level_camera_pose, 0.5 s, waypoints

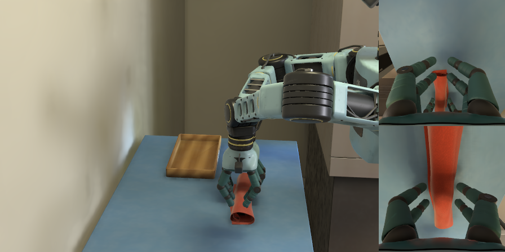R 152 704 1611, 0 100 0, 99 0 -12, 54, tips 19 -35 131, 19 34 131, -19 34 131, -19 -34 131. L 124 648 1407, 0 100 0, -99 0 13, 20, tips 18 18 131, 19 -18 131, -19 -18 131, -19 18 131. Base. Camera 754, 0 31 95, 100 0 0
R538676653500600500599500488054t500500500i500500500m500500500r500500500 L531662602500600500401500513020t500500500i500500500m500500500r500500500 B500500500

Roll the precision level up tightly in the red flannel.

R538682653500600500599500488059t500497500i500503500m500503500r500496500
